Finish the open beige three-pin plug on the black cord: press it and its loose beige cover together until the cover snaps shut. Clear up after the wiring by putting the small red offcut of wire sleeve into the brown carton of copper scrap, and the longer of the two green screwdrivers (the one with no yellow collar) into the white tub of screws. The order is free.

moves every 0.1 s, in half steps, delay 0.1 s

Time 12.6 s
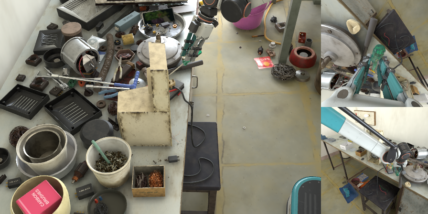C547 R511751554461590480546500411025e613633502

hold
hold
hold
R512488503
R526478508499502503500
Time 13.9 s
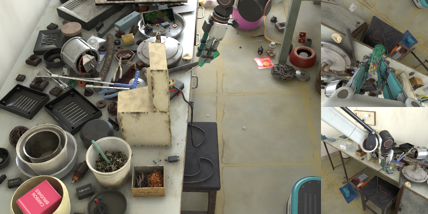C547 R526737531470595489513493401025e625612483

R517476405492532484500
R514476404490532485500
R510478406489532487500
R508478405490532489500
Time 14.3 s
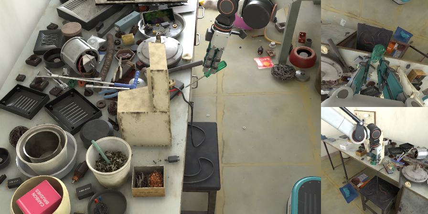C547 R529733510478597490487487402025e629606473

R503478405489534490500
R500478404488534493500
R499480405488534494500
R496480404488534497500
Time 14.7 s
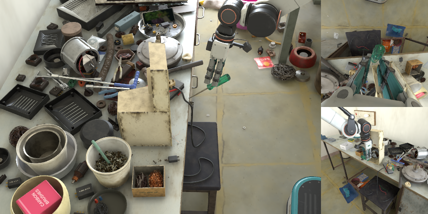C547 R529729489481597488461481410025e632602464

R491480404488536499500
R487480404488536499500
R485482405489534501500
R485482405487534502500
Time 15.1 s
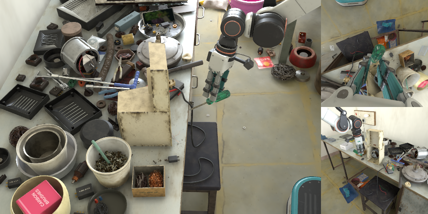C547 R526725467479597486438475426025e635599457

R483482406488536503500
R482482409491536504500
R478484413491534504500
R470484419491534504500
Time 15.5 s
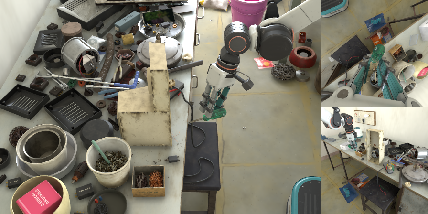C547 R522722446473595486421469447025e637598450

R462486425492536506500
R456486432493536508500
R450488438494536510500
R443488446495536509500
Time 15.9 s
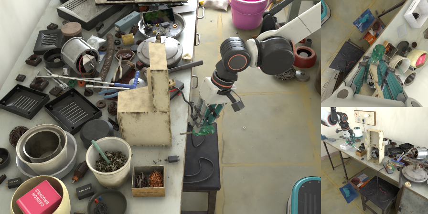C547 R512720430464593490411463472025e634600445

R434490452497534508500
R428492457497534508500
R422494462500536509500
R415494468503536510500
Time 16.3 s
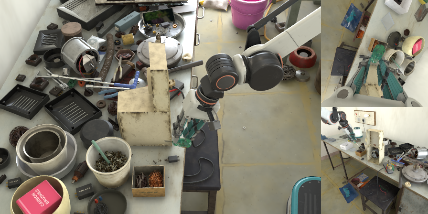C547 R495719420458591500409458497025e624605439

R411494472503536510500
R410494475503536510500
R408496475504536509500
R408496475504536509500
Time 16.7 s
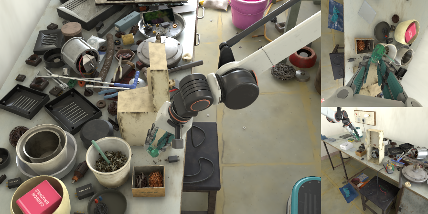C547 R475719414455588515414453521025e610616431

R408496475504534509500
R408494475504534509500
R411494476506534508500
R419496479506532508500
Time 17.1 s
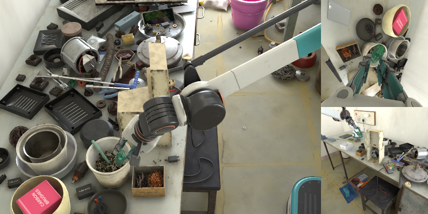C547 R454718407457585530425448541025e595636423

R442496486505522506500
R468494493504512503500
R488494499501506502500
hold
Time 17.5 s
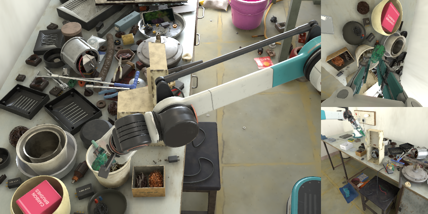C547 R445718405459583537432445548025e587652419

hold
hold
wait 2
R503496505
hold
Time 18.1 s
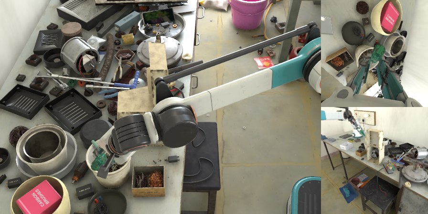C547 R445718405459583537432445548025e587652419

hold
hold
R505508502
R509524500
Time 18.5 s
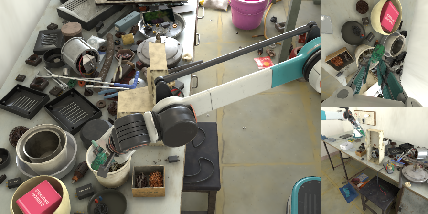C547 R445719405459583537432445548025e587652419

R511546499
R512560501
R509560514
R508552525
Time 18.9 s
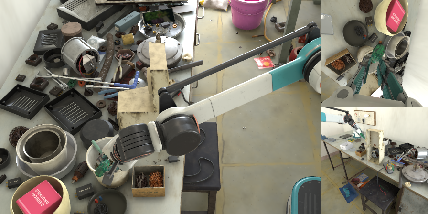C547 R447731405458583537432444548025e586653419

R507542532
R507534532
R506524526
R502514519
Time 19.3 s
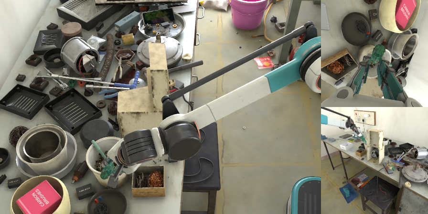C547 R447740412459583537432445548025e585654421

R502510514
R503508512
R503502507499500503500
hold
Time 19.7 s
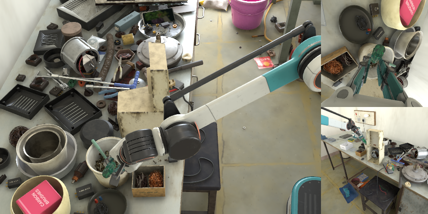C547 R448743414459583537432445548025e585654422

hold
hold
hold
hold
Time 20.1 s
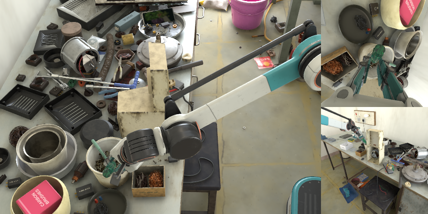C547 R448743415458583537432444548025e585654422

R501500502500500500519
hold
hold
hold
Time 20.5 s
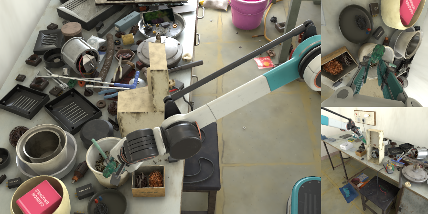C547 R448743415458583537432444548032e585654422

hold
hold
R503494501
R504482500
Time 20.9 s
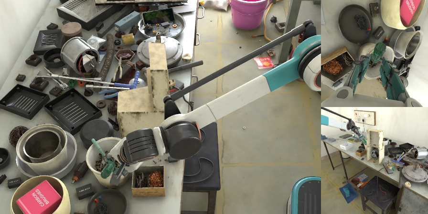C547 R448743415458583537432445548043e585654422

R513464496
R530440494500496500500
R548432499499488498500
R572454516497476495500
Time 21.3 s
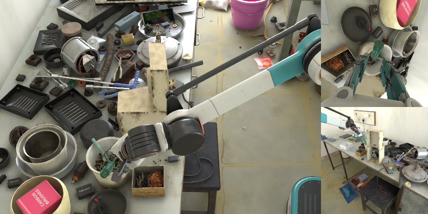C547 R452734414458583536431445546044e591642423

R591482532498468492500
R597496540498464492500
R597502540497464490500
R595504541497464490500
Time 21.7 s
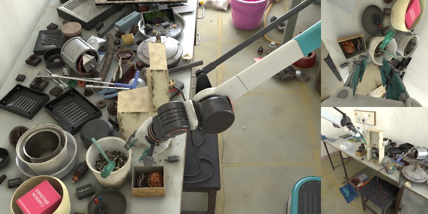C547 R471731420455586524419449528044e605621431

R594504539499464489500
R597502540499464489500
R595502541499464489500
R591504545502464490500
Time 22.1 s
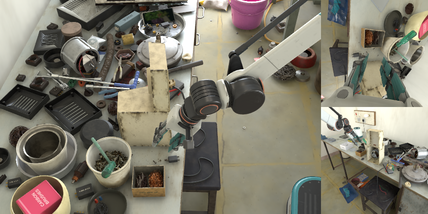C547 R492732429455589511411455505044e617610439

R583506549502466490500
R575506555504466489500
R567506561504464489500
R559506567504464489500
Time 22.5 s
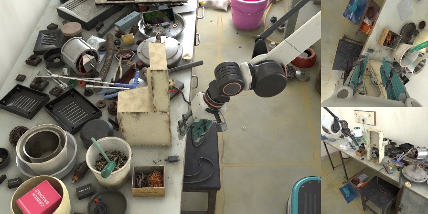C547 R510734440460592502410461479044e626604446

R553506572505464491500
R545506578505464491500
R536508585505464493500
R526508592505464493500
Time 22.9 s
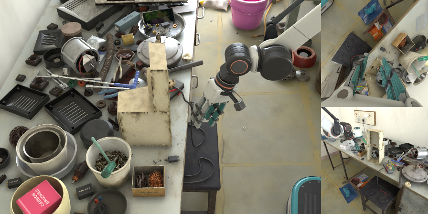C547 R520736456466594494417467454044e629602453

R519508595507466492500
R515510599508466494500
R511510601508464494500
R509508602508464494500
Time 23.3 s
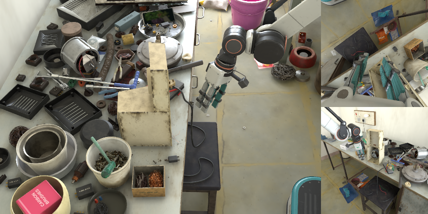C547 R524738477473596490432474432044e626605463

R508510603509464496500
R508510603510464497500
R508508603510466497506
R508508603510466497500
